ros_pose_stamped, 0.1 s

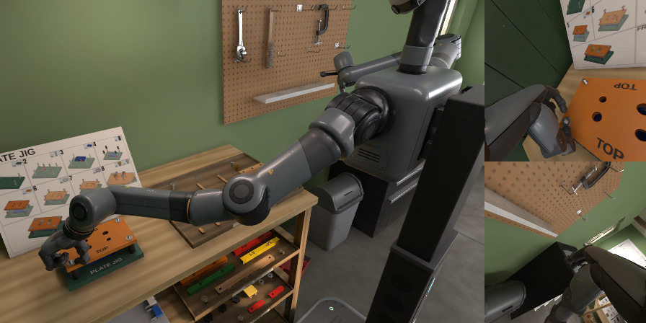R 474 -470 296, -5 -36 -93, 49 -82 29, 96, tips 17 -13 122, 29 106 123, 6 107 125, -18 107 121. L 473 782 70, 0 0 -100, -62 -79 0, 14, tips 18 -25 107, 26 -67 109, 6 -44 74, -13 -40 66. Base. Camera -226 828 687, 64 -59 -49, -67 -74 1
right_pose: {position: {x: 0.4740, y: -0.4700, z: 0.2962}, orientation: {x: 0.951, y: 0.246, z: -0.071, w: 0.171}}
right_gripper: {position: 0.0960}
right_thumb: {thumb_x: 0.0169, thumb_y: -0.0128, thumb_z: 0.1219}
right_index: {index_x: 0.0291, index_y: 0.1060, index_z: 0.1235}
right_middle: {middle_x: 0.0056, middle_y: 0.1070, middle_z: 0.1246}
right_ring: {ring_x: -0.0180, ring_y: 0.1068, ring_z: 0.1211}
left_pose: {position: {x: 0.4730, y: 0.7816, z: 0.0701}, orientation: {x: -0.945, y: 0.327, z: 0.003, w: 0.001}}
left_gripper: {position: 0.0137}
left_thumb: {thumb_x: 0.0175, thumb_y: -0.0253, thumb_z: 0.1075}
left_index: {index_x: 0.0258, index_y: -0.0673, index_z: 0.1088}
left_middle: {middle_x: 0.0056, middle_y: -0.0437, middle_z: 0.0736}
left_ring: {ring_x: -0.0131, ring_y: -0.0402, ring_z: 0.0659}
base: {forward: 0.0000, left: 0.0000, turn_left: 0.000}

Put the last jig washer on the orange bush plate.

right_pose: {position: {x: 0.4742, y: -0.4701, z: 0.2961}, orientation: {x: 0.951, y: 0.246, z: -0.071, w: 0.171}}
right_thumb: {thumb_x: 0.0168, thumb_y: -0.0127, thumb_z: 0.1219}
right_index: {index_x: 0.0291, index_y: 0.1059, index_z: 0.1235}
left_pose: {position: {x: 0.4731, y: 0.7816, z: 0.0749}, orientation: {x: -0.945, y: 0.327, z: 0.003, w: 0.001}}
left_gripper: {position: 0.0129}
left_thumb: {thumb_x: 0.0174, thumb_y: -0.0256, thumb_z: 0.1074}
left_index: {index_x: 0.0257, index_y: -0.0673, index_z: 0.1088}
left_middle: {middle_x: 0.0056, middle_y: -0.0437, middle_z: 0.0738}
left_ring: {ring_x: -0.0132, ring_y: -0.0404, ring_z: 0.0661}
base: {forward: 0.0000, left: 0.0001, turn_left: 0.000}
